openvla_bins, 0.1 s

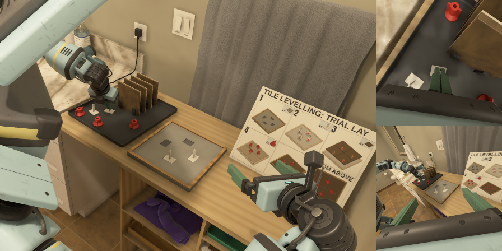R 150 93 638, -30 -32 90, 95 -3 31, 110. L -343 -85 1270, 0 49 87, 95 26 -15, 1. Base. Camera 752, 13 -80 -59

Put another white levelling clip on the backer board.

128 128 128 128 128 128 255 132 123 122 128 129 129 0 128 128 128
